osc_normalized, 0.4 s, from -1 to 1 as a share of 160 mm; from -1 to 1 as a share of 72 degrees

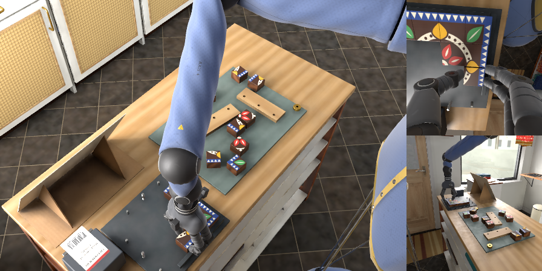R 591 121 50, 0 0 -100, -93 38 0, 40, tips 0 -32 176, 15 30 178, -15 30 178. Base. Camera 396 609 1189, 18 -58 -79, -95 -31 1

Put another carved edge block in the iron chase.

[-0.028, -0.008, -0.013, 0.000, 0.000, 0.000, 0.68, 0.000, 0.000, 0.000, 0.000, 0.000, 0.000, 0.000, 0.000, 0.000, 0.000, 0.000, 0.000]
